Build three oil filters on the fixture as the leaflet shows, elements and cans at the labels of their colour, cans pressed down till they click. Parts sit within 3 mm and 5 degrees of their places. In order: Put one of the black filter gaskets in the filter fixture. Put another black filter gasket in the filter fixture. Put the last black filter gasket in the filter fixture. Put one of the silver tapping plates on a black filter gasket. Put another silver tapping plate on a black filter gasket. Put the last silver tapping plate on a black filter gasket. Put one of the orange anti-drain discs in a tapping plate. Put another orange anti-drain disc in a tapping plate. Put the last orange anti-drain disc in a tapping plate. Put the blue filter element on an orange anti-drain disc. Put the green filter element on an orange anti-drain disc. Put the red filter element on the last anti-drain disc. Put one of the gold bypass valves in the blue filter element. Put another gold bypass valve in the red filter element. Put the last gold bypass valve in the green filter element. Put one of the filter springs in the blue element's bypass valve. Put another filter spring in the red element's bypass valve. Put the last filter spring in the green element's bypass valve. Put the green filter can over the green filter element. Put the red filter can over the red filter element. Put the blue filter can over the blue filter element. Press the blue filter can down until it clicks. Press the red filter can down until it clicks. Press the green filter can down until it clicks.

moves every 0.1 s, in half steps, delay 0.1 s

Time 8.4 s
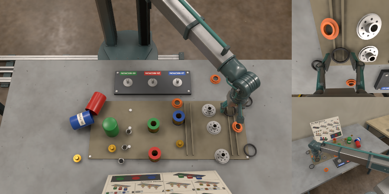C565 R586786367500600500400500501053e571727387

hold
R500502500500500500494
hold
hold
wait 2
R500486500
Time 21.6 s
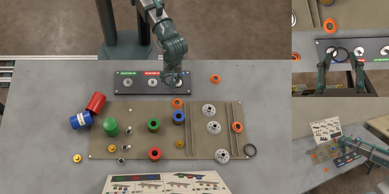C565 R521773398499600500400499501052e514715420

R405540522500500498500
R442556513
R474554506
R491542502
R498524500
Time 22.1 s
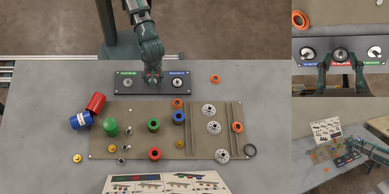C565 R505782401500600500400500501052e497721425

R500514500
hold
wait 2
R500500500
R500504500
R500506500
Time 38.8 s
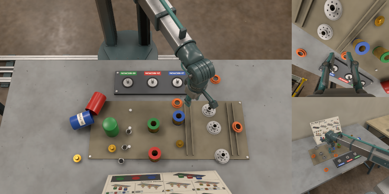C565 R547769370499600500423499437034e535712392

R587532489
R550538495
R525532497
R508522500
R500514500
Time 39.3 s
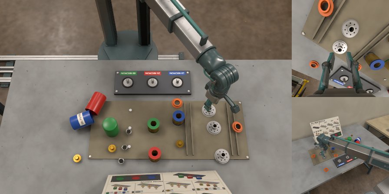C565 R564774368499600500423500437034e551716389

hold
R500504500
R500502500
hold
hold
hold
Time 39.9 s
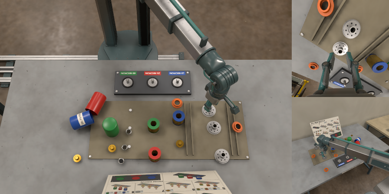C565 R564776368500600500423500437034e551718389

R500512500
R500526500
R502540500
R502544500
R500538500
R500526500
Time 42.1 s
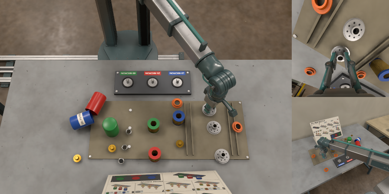C565 R564782368500600500423500437021e551724389

R436438567
R419450584
R411464593
R407472596
R407480596
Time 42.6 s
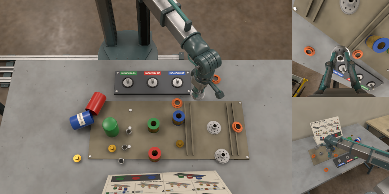C565 R549771383500600500423500437021e538714403

R409490592
R425506577
R444522557
R468530532
R487528513
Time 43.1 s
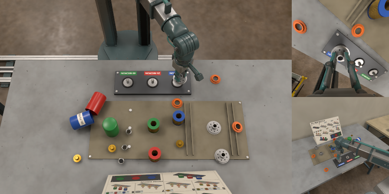C565 R533772400500600500423500437021e522713421

R497518503
R500510500
hold
R500502500
R500502500
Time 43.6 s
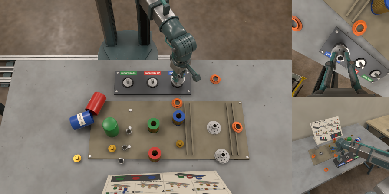C565 R532775401500600500423500437021e520716423

hold
hold
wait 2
R500502500
R500506498
R500510498
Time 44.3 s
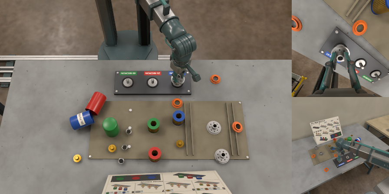C565 R532775401500600500423500437021e520717423

R500510498
R500510500
R500510500
R500512500
R500512500
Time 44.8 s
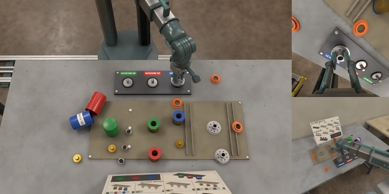C565 R532778401500600500423500437021e520719423

R500512500
R500512500
R500512500
R500512500
R500512500
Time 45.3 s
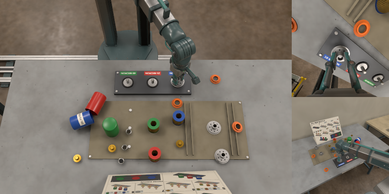C565 R532780401500600500423500437021e521721423

R500512500
hold
hold
hold
R500502500500500500511
hold
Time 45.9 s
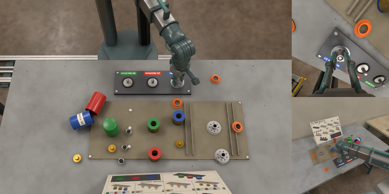C565 R532782401500600500423500437021e521722423

hold
hold
hold
hold
R500492500
R500478500
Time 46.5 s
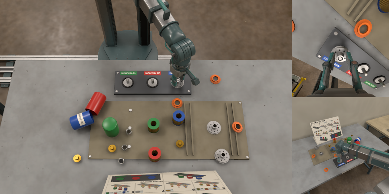C565 R532782401500600500423500437032e521723423

R508458490500500500503
R521440472
R537438445
R553446420
R565464402
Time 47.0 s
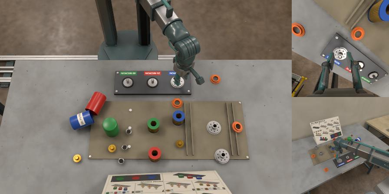C565 R536772395500600500423500437035e523715419

R571478395
R574488392
R574490392
R574492390
R574494392
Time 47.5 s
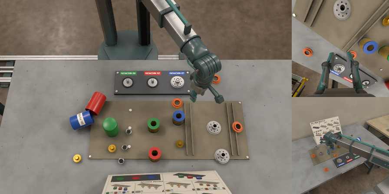C565 R551768373500600500423500437035e537711397

R573502394
R571512395
R561524411
R543536436
R524538466
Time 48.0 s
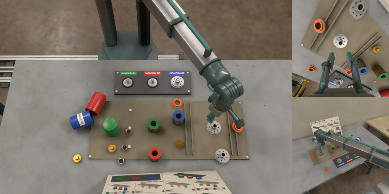C565 R565770351500600500423500437035e552712374

R509534486
R503524497
R500514498
R500506500
hold
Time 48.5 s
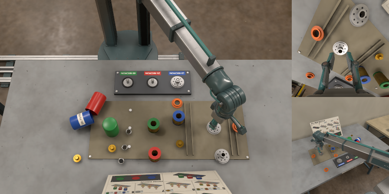C565 R568776348500600500423500437035e555717370

R500502500
hold
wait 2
R500512500
R500526500
R500540500
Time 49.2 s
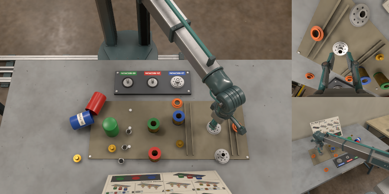C565 R568777348500600500423500437035e555718370

R500544500
R500538500
R500526500
R500516500
R500510500
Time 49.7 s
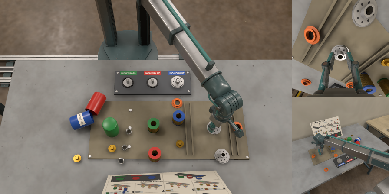C565 R568784348500600500423500437035e555725370

hold
hold
R500500500500500500479
hold
hold
hold
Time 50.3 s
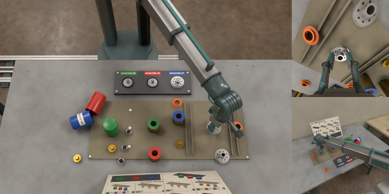C565 R568785348500600500423500437034e555726370

hold
hold
hold
hold
R500484500500500500504
R497466503
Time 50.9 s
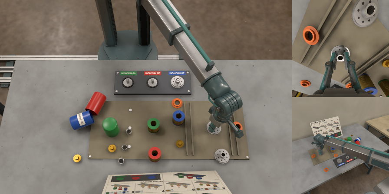C565 R568785348500600500423500437021e555726370

R480442518
R457430537
R429436560
R409450576
R399468586
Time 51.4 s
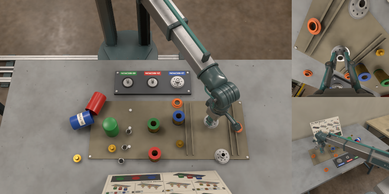C565 R562775353500600500423500437021e550717375

R394478589
R394486589
R394486589
R394488589
R393486591
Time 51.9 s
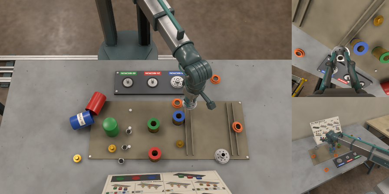C565 R540770372500600500423500437021e529712394

R393488591
R393488591
R394496589
R397504585
R414522571
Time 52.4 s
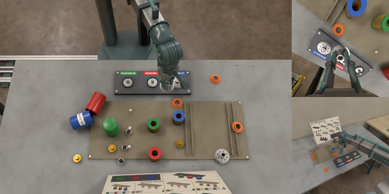C565 R517767391500600500423500437021e508710414

R439536552
R467538527
R485532513
R495520503
R500512500
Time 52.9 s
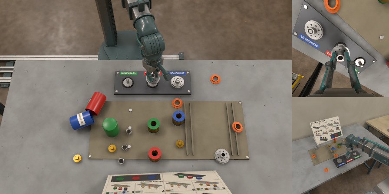C565 R505773401500600500423500437021e497715425

hold
R500504500
hold
hold
hold
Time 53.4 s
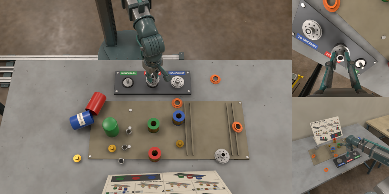C565 R505775401500600500423500437021e497716425

hold
R500502500
R500504500
R500508500
R500510500
R500512500
R500512500
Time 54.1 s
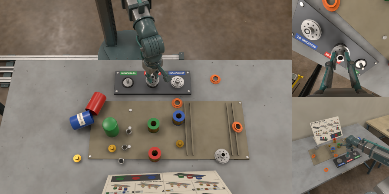C565 R505776401500600500423500437021e497717425

R500512500
R500512500
R500512500
R500512500
R500512500
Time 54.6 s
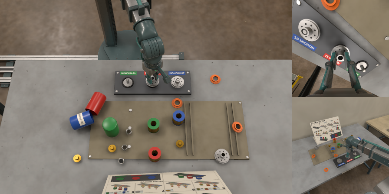C565 R505779401500600500423500437021e497720425

R500512500
R500512500
R500510500
hold
hold
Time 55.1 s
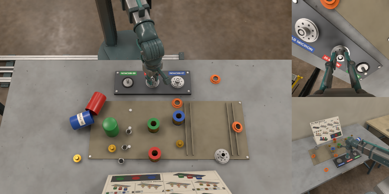C565 R505782401500600500423500437021e497722425

R500502500
hold
hold
R500502500500500500511
hold
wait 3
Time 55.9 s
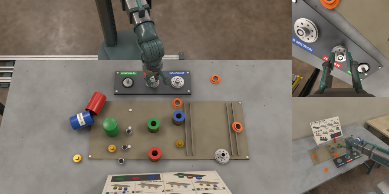C565 R505782401500600500423500437032e497722425

hold
R500492498
R502476498
R511456488500500500503
R528438467
R548436441
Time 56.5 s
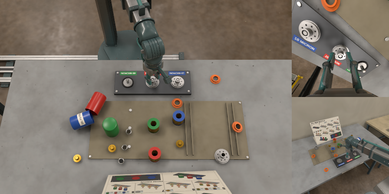C565 R506777400500600500423500437032e497719425

R570448415
R582468402
R589484395
R590492391
R590494391
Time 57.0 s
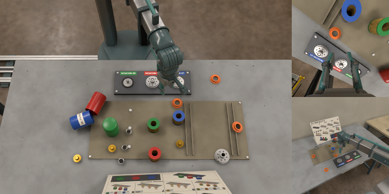C565 R521769382500600500423500437035e510712408

R590494391
R590496393
R590496393
R590496393
R590494391
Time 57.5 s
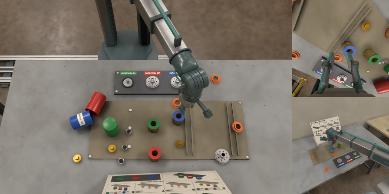C565 R540768359499600500423500437035e528711384

R590494391
R590496391
R590498393
R590502393
R589506395
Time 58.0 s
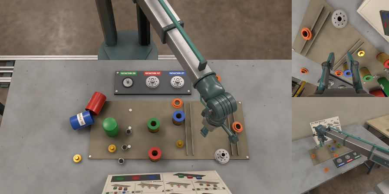C565 R559767336500600500423500437035e546710361

R578520407
R562536426
R539542453
R520536476
R506526493
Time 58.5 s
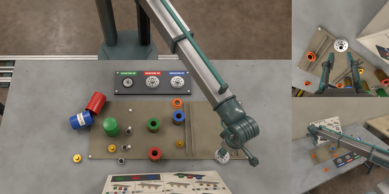C565 R573772320500600500423500437035e561714342

R500516498
R500510500
R500506500
hold
hold
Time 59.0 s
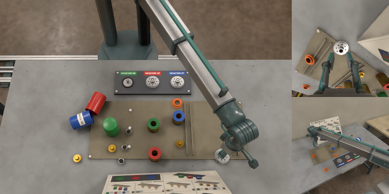C565 R573776319500600500423500437035e561718341

hold
R498512498
R499526496
R499540496
R499546496
R500540498
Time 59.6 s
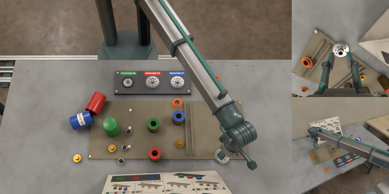C565 R573780319500600500423500437035e561721341

R500530500
R500518500
R500510500
hold
R500502500
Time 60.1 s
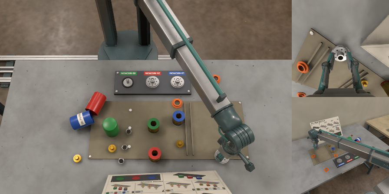C565 R573785318500600500423500437035e561726341

R500500500500500500479
hold
hold
hold
hold
hold
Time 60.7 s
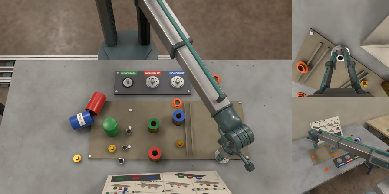C565 R573785318500600500423500437021e561726341

hold
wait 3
R500484500
R497466503
R484436515
R467418529
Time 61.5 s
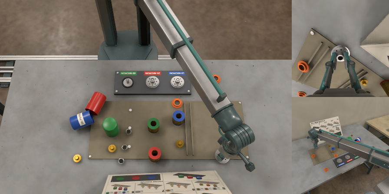C565 R573783318500600500423500437020e561725341

R439422552
R419438570
R403464583
R398480588
R395490591
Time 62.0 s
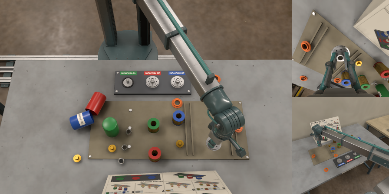C565 R560769329500600500423500437020e549712352

R395494591
R395494593
R395496591
R395496591
R395496591
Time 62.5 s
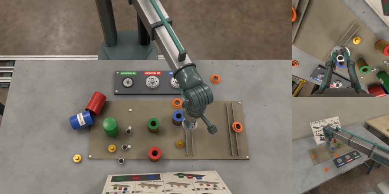C565 R538768349500600500423500437020e528711372

R395494593
R393494593
R395496591
R395496591
R395496591
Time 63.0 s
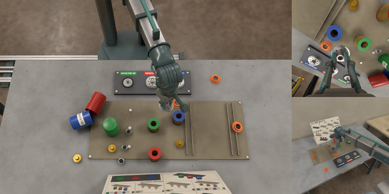C565 R516767368500600500423500437020e508710392

R395496593
R393496593
R395498591
R396504589
R401514586
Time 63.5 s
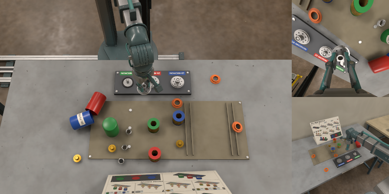C565 R493766388500600500423500437020e488709412

R418528572
R441540550
R469540528
R487534511
R497520503
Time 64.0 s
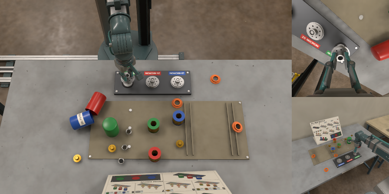C565 R477772401500600500423500437020e475714426

R500512500
hold
hold
R500500500
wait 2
R500502500
R500504500
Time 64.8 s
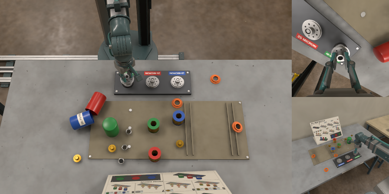C565 R477775402500600500423500437020e474716427

R500508500
R500510500
R500510500
R500512500
R500512500
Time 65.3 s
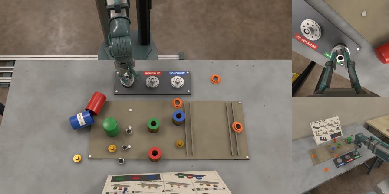C565 R477777402500600500423500437020e474718427

R500512500
R500512500
R500512500
R500512500
R500512500
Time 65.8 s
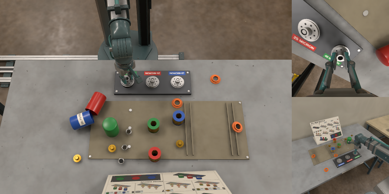C565 R477779402500600500423500437020e474720427

R500512500
R500512500
hold
R500506500
R500502500
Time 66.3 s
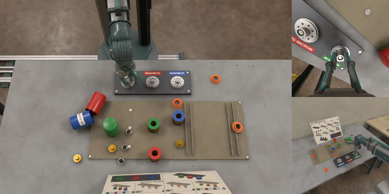C565 R477782402500600500423500437020e474722426

hold
hold
R500502500500500500512
hold
hold
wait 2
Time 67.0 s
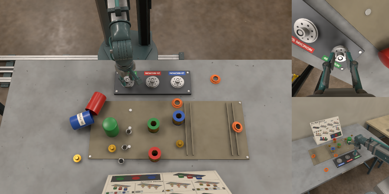C565 R477782402500600500423500437032e474722426

hold
R500490500500500500513
R500476500
R516456493
R541442481
R573442465
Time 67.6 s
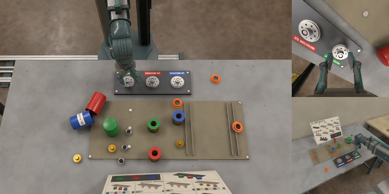C565 R478778401500600500423500437045e475719426

R599456453
R617474446
R626488442
R628498441
R628502441
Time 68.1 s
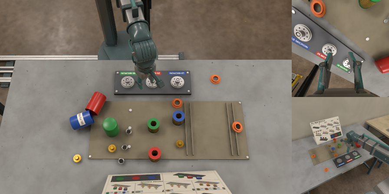C565 R500770391499600500423499437045e492712417

R626506442
R626512442
R610524449
R587538460
R555544475
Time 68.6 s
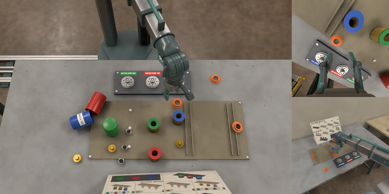C565 R526773379499600500423499437045e515714403

R527538488
R509528496
R502516500
R500508500
R500504500
